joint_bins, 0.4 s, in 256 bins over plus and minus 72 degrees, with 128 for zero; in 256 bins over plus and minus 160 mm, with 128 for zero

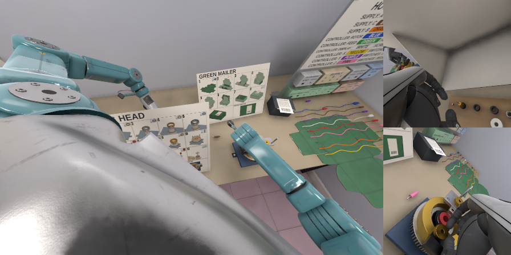R joints 46 2 -77 80 8 -102 107, 445 -20 98, -1 0 -100, 78 -62 -1, 5, tips 9 33 104, 18 60 107, 6 44 64. L joints 53 82 -91 81 135 -60 -120, 282 460 106, 0 0 -100, 4 100 0, 11, tips 17 -28 107, 18 -66 107, 6 -44 74. Torso joints 432. Base. Head 39 58. Camera 86 43 674, 41 33 -85, 63 -78 0

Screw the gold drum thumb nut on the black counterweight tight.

135 150 115 150 136 164 89 0 130 136 125 129 120 125 128 128 129 128 128 128 127 128 128 127 31 128 128 128 128 128 128 128 128 128 128 128 128 128 128 128
